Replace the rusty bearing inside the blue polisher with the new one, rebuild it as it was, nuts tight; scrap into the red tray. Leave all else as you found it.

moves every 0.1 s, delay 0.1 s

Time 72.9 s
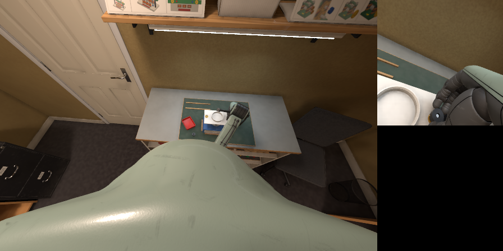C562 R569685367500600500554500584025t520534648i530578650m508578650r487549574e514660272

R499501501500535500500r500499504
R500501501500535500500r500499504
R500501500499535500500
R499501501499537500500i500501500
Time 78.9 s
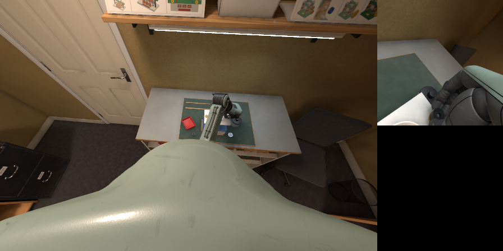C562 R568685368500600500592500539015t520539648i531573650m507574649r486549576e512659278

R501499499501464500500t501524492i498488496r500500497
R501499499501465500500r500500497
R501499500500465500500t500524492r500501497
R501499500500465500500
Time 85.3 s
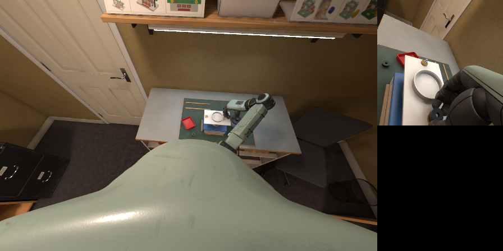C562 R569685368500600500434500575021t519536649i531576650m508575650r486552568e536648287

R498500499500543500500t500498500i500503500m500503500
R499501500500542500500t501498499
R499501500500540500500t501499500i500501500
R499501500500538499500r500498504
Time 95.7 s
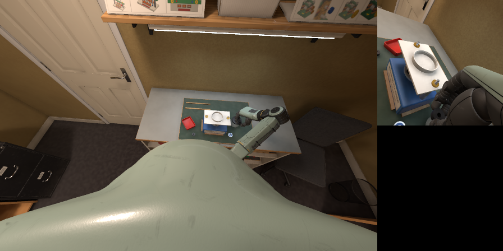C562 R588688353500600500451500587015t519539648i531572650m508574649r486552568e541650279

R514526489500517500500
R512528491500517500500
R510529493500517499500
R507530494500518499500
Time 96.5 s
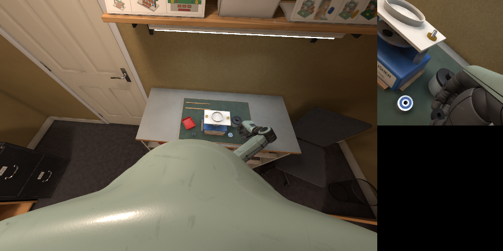C562 R596714347499600500503501600015t519539648i531572650m508574649r486552568e530657268

R500523500501510499500
R499516500501505499500t501518494i498491497m500491496
R499508501t500506498i499497499m500497499
R499504501t500499500i500501500m500501500
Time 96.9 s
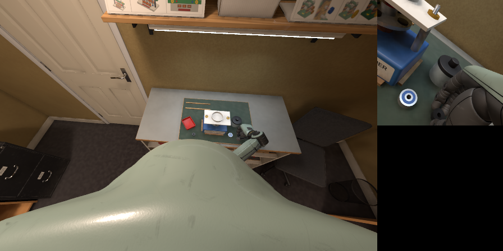C562 R596722347500600500513500599016t519538648i531573650m508574650r486552568e527658267

hold
Ri500501500
Rt500499500i500501500m500501500
Rt500497500i500503500m500503500
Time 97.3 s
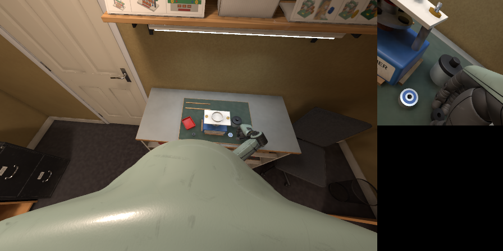C562 R596722348500600500513500599020t519537648i531575650m508576650r486552568e527658267

Rt500493500i500508500m500507500r500498503
Rt501492500i499508500m500507500r500497507
Rt501493500i499504500m500503500r500497508
R500499500t501497500m500499500r500499507
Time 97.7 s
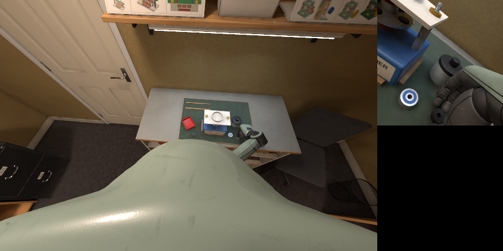C562 R596722348500600500513500599035t519529648i531583650m508583650r487549574e527658267

R500491500t500497500i500502500m500502500r500500505
R500480500t500495500i500506500m500506500r500500503
R499467500t500492500i500509500m500510500
R496457501t500491500i500511500m500511500
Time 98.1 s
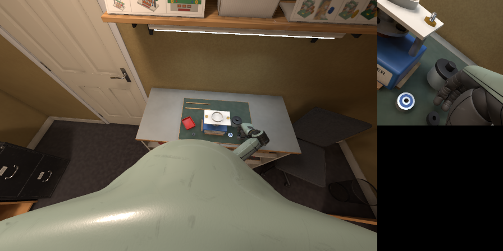C562 R595714348500600501513499599046t519523648i530588650m508588650r487549579e526659266

R492451504500499500500t500490500i500511500m500511500r500500501
R487450506t500489500i500511500m500510500
R480453510t500489500i500511500m500510500
R473457513499499501500t500489500i500510500m500511500
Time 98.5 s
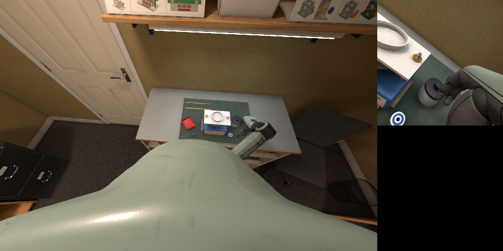C562 R590692350501600501512499599073t519510648i531603650m508602650r487549580e525659268

R466463516t500490500i500509500m500510500
R461470519500499501500
R457475521
R456478521500499500500
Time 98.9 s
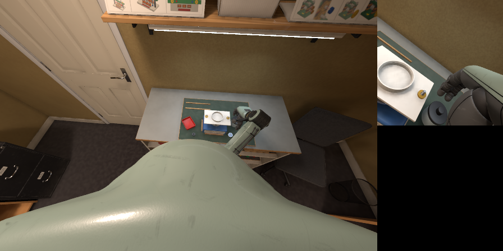C562 R573678358501600501511499599092t519501648i531611650m508612650r487549580e522659271

R454482521
R455488521501499501500
R462500518
R472511514500499501500
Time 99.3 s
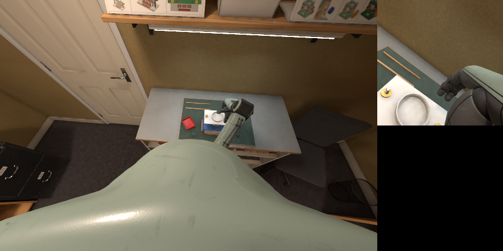C562 R555673367501600501510499599092t519500648i531611650m508612650r487549580e516659273

R483518508
R493519503501499500500
R498512501
R499504500
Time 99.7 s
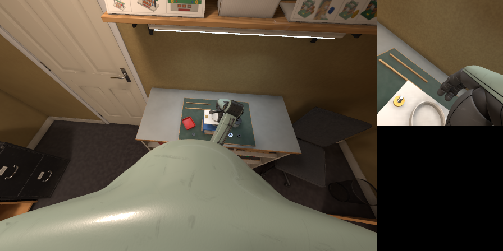C562 R550680369500600501509499600092t519500648i531611650m508612650r487549580e513660271

hold
hold
R500507500
R500515500t500503500m500498500
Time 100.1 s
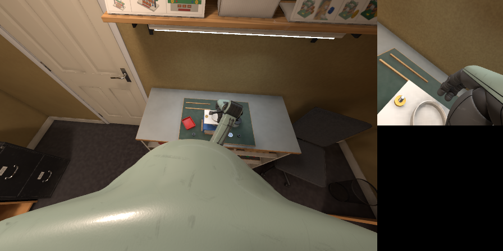C562 R550682369500600502509498600092t519500648i531611650m508612650r487549580e513661270

R500516500t500506500i500497500m500495500
R500511500t500509500i500493500m500492500
R500506500t500511500i500490500m500490500
Rt500511500i500490500m500489500
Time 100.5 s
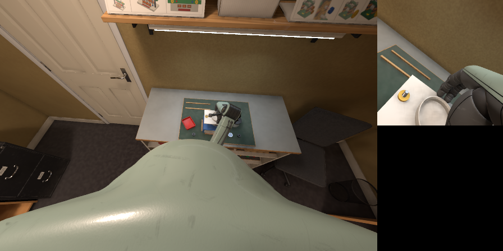C562 R550687369500600502509498600078t519508648i531605650m508605650r487549580e512661269

Rt500501501i500502500m500499500
Rt501513500i500498500m500495499r500500498
Rt501525498i499492500m500490498r500500496
Rt502533496i499486500m500485498
Ri499486499r500500496
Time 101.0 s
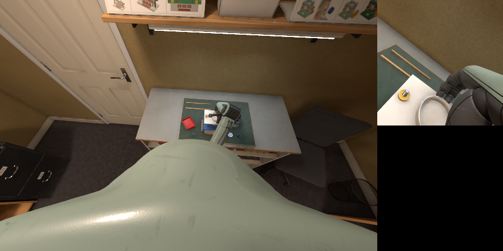C562 R550687369500600501509498600075t520510649i531604650m508605650r487549577e511661269

R500494501t502532495i499484499m500482497r500500497
R500488501r500500497
R500484500i498485499m500483497r500501497
R500482500
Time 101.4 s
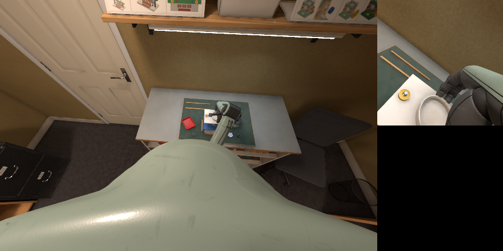C562 R549684369500600501509499600074t520511649i531604650m508604650r487549573e512661270

R500481500r500501497
R500480500
R501476502r500501497
R504473505
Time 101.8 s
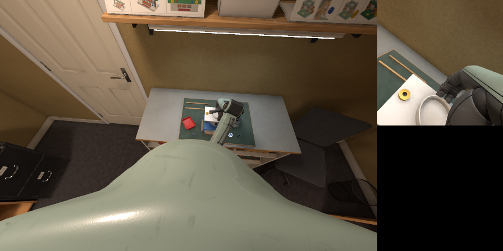C562 R550676369501600502509498600074t520511649i531604650m508604650r486550570e514660273

R508477511
R513487518
R519503527
R524518533
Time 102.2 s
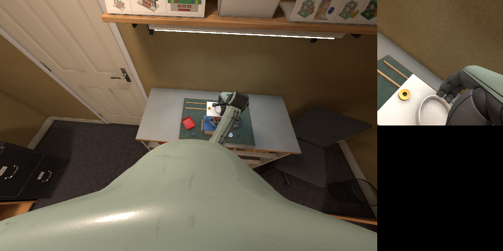C562 R554668376500600501509498600074t520511649i531604650m508604650r486551568e520656283

R525528534
R525533533
R524534532
R523533532
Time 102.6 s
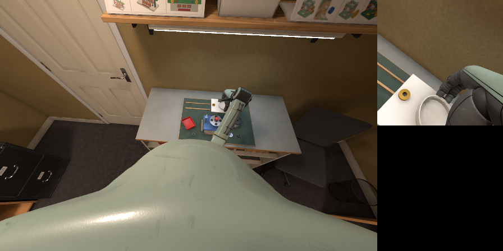C562 R565681390500600500509500600074t520511649i531604650m508604650r486551568e526650291

R520532529
R518532525
R515532521
R512531516
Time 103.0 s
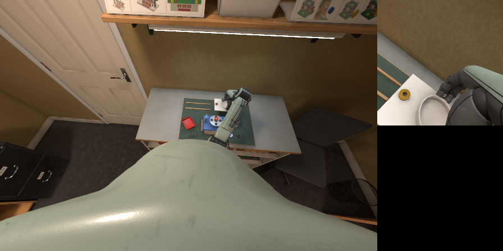C562 R574696402500600500509500600074t520511649i531604650m508604650r486551568e532643300

R509530513
R508530511
R506531508
R504532506
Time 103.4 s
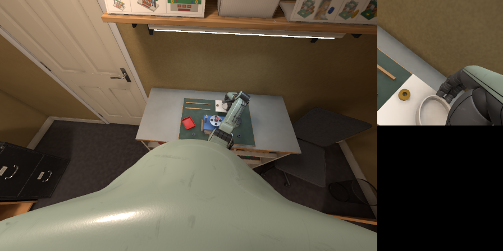C562 R578709408500600501509499600074t520511649i531604650m508604650r486551568e536636306

R502526503
R500519500t501529497i499486500m500484498r500501499
R499511499t500513499i499494500m500493499
R499504499500500500500t500500499i500501500m500500501r500499500
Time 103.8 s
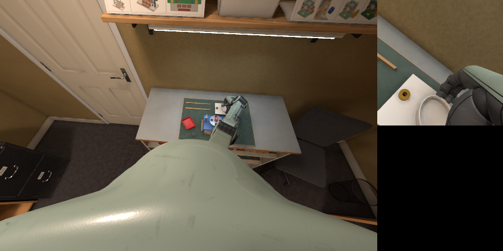C562 R579720409500600501509499600075t520510649i531604650m508604650r486551567e538632310

R500500500t500499500m500501500r500499501
Ri500501500
R500500500i500501500m500501499
Rt500499500i500502500m500502500
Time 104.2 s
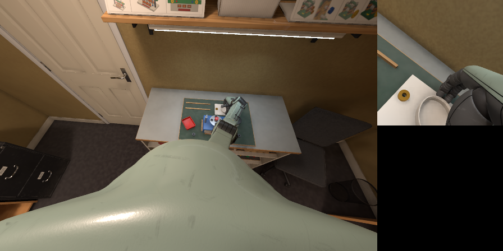C562 R579720409500600501509499600080t520507649i531606650m508606650r486551568e539631311

Rt500495500i500505500m500506500r500500502
Rt500491500i500507500m500507500r500498506
Rt500494500i500504500m500504500r500499506
Rt500501500m500499500r500499509
R500494500t500507500i500496500m500495500
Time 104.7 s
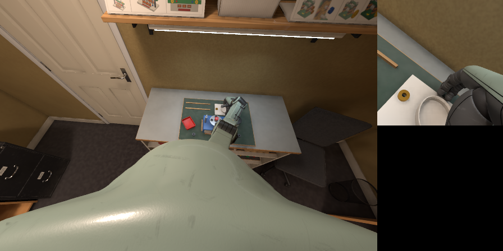C562 R579720409500600501509499600093t520500649i531612650m508613650r487549574e539631311

R500485500t500510500i500492500m500492500
R498481498500503500500t500511500i500490500m500490500
R495483494500509500500t500511500i500489500m500489500
R493484492500514500500t500511500i500490500m500489500
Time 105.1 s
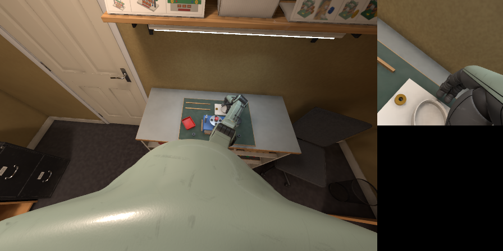C562 R578714409500600501513499599071t520512649i531603650m508603650r486549580e534638305

R491484489500516500500t500510500i500489500m500489500
R490484487499517500500t500509500i500489500m500490500
R490485486499518500500t500508500i500489500m500490500
R490485486500518500500t500508500i500494500m500495500
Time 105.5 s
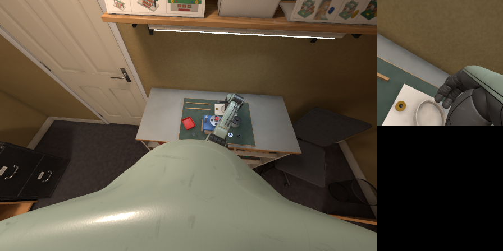C562 R575707404500600501537499593045t520524649i531589650m508589650r486549580e526647297

R489486485500518501500t500502500i500494500m500495500
R488486485499518501500t500503500m500496500
R489486485499518500500t500502499i499497499m500498499
R489486485499518500500t501513497i499493498m500494498r500500498
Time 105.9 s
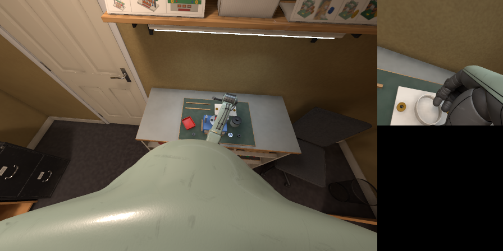C562 R570700397500600501561499579033t520529649i531581650m508582650r486549580e519652291

R488486485499518500500t500501500i500501500m500499500r500499500
R489486486499518500500t500505500i500497500m500497500r500500499
R488487485499518500500t499495502i500503501m500502501r500500501
R488487485499518500500
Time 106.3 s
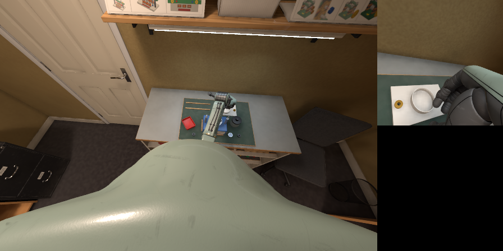C562 R565694391500600502580499559024t520535648i531578649m508579649r486549579e514654289

R489486485499518500500
R488486486499518501500t500498500
R488487485498518501500
R489487485498518500500
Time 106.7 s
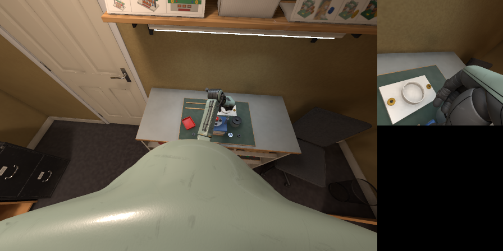C562 R560687384500600502594499535030t520531649i530581650m508581650r486549579e510655289

R488488485499518500500
R487489484499518501500
R487491483499518501500
R487495483499518500500
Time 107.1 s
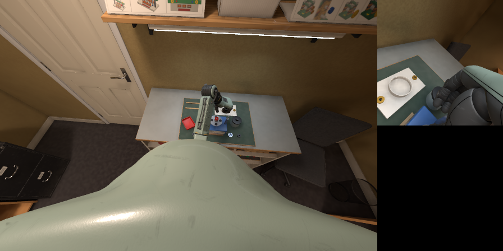C562 R555682376500600502600499507030t520531649i530581650m508581650r486549580e507654290

R488503484498518500500
R490511487498518501500
R493516493499516501500
R497516497499513501500
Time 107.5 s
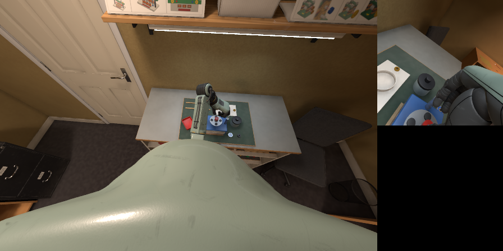C562 R550684370501600501598500480030t520531649i530581650m508581650r486549580e506654291

R499510499499507501500
hold
hold
R500500499500500500500
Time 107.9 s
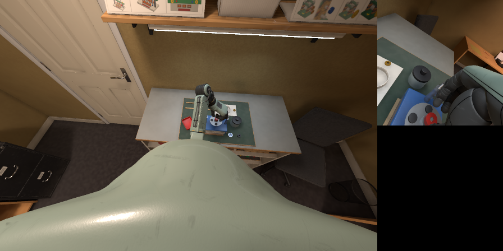C562 R549688369500600500596500471030t520531649i530581650m508581650r486549580e506653292

R500502500
R500508500
R500514500t500503500i500498500m500499500
R500515500t500506500i500495500m500495500
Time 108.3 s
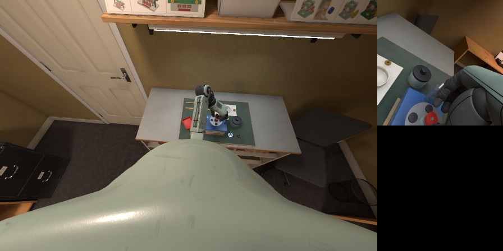C562 R549690369500600500596500471030t520531649i530581650m508581650r486549580e506654292

R500512500
R500506500t500505500i500495500m500496500
R500502500t499500500i500495500m500496500
Rt500501500i500499500m501500500
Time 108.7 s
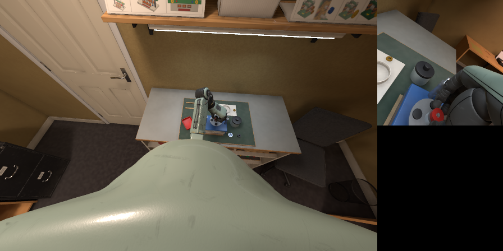C562 R549694369500600500596500471020t520536649i531575650m508576650r486549580e506654291

Rt500506498i500498499m500498499r500500499
Rt501513496i499496498m500496498r500500496
Rt501516495i499493497m499494497
R500500500500498500500t502518495i499492498m500492497r500500496
R501500500500485500500t502523493i498489497m500490496r500500497
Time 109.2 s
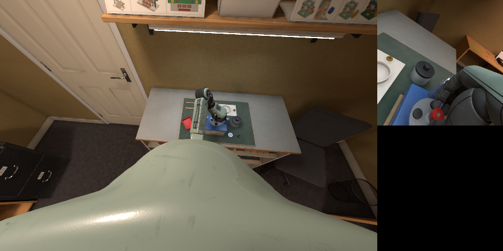C562 R549694369500600500596500472017t520538648i531574649m508575649r487549576e506654291

R501500500500470500500t502523492i498488496m500490496r500500497
R501500499500463500500t501524492m499489496r500501497
R500500500501460500500t498524491m499491496r500501497
R500500501501460500500t495524491i498486495m500493497r500501497
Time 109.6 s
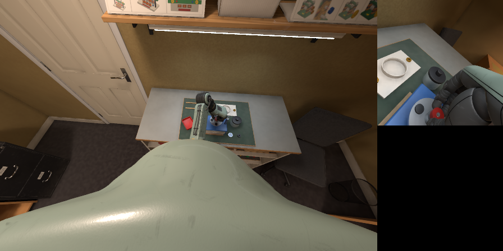C562 R550694369500600499599501516016t526539648i530576650m507572648r486549572e505660277

R501499500501462500500r500501497
R501499501501464500500t493522492
R500499502501465500500
R500499502501466500500t491522492m501496498r500501499
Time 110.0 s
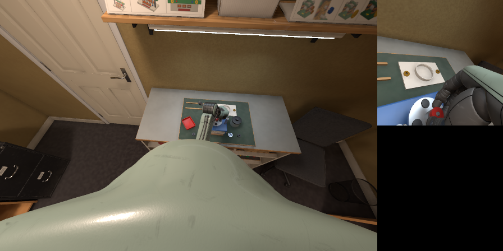C562 R550694369500600499575501566014t526540648i530575650m507570648r486551568e505662267

R500499501501467500500
R500499501500469500500
R501499501500469500500t498522492i498487496m500491497
R501499501500468500500
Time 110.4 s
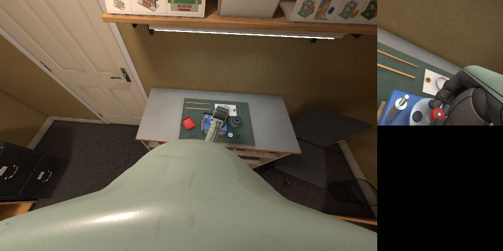C562 R550694369500600499535500594015t518539648i531574649m508574649r486551568e509662266

R501499501500467500500
R501500501500465501500
R501500501500463501500
R501499501499462501500
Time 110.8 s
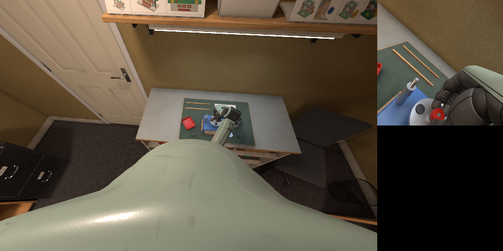C562 R550694369501600500484500599015t518539648i531573650m507573649r486551568e516660272

R501499501499460501500
R500500501499458501500
R500499501499456500500t501521493i498489497m500492497
R500499501499457500500t500510498i499495499m500496499
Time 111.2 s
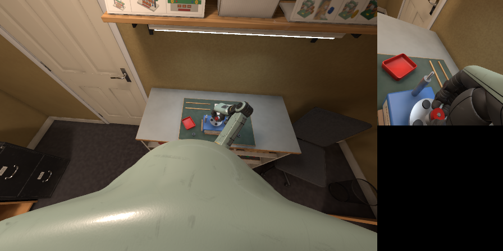C562 R550694369501600501429500571015t519539648i531574650m507573649r486551568e527653285

R500500501499460501500t499500500i499500500m501500500
R499499500499484501500t499500500i500500499m500501500
R499500500498516500500t499500499i500501499
R499500499498535500500t499500500m500502500
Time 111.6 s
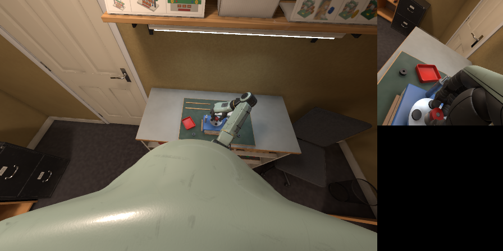C562 R550694369500600501409500542019t519537649i532576650m508574649r486551568e530649290

R499500498500542500500t500499499i499501500m500503500
R499500498500544500500t501498499i499502500
R499501499500543500500i500502500
R499501499500541500500
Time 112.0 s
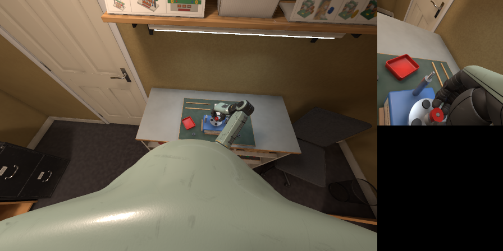C562 R550694370500600500451500587023t519535648i531577649m507577649r486551568e520658276

R498501499500538500500r500499502
R499501499500536500500t500500501m500501500r500499506
R499501499500535500500i499500500r500498507
R499501500500534500500r500499506
